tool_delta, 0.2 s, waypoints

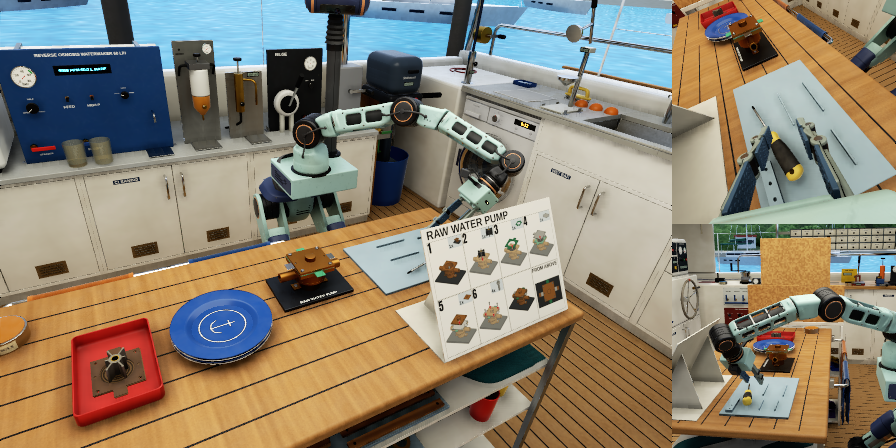R 337 651 1109, -67 72 -19, -27 0 96, 45. Base. Camera 745, 2 50 87, 100 -5 0

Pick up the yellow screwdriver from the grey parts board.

R480495500517518486496 B500500500
